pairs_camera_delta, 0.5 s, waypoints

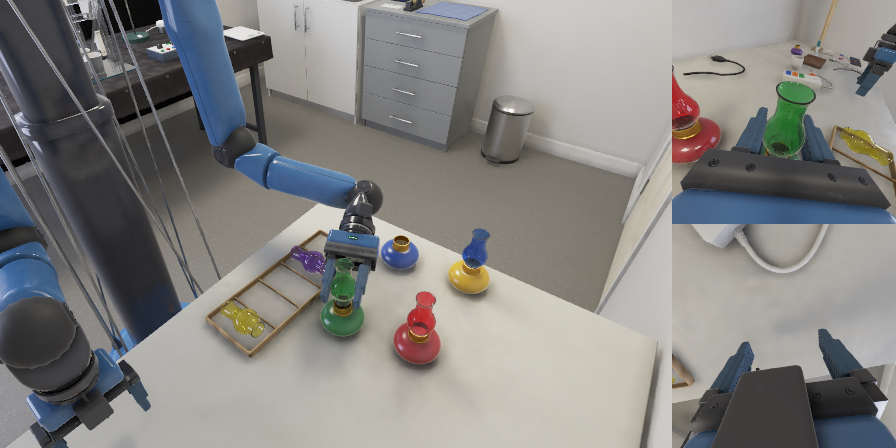R -323 287 595, 0 77 64, -65 49 -58, 94. L 9 126 730, -22 80 -56, -97 -15 17, 46. Base. Camera 654, 0 -77 -64

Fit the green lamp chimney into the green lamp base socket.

R: position x=+0 y=+0 z=+0 | L: position x=+0 y=+4 z=+2 rotation rx=+0.1 ry=+0.0 rz=-0.1 grip=-9 | base forward=+0 left=+0 turn_left=+0.0
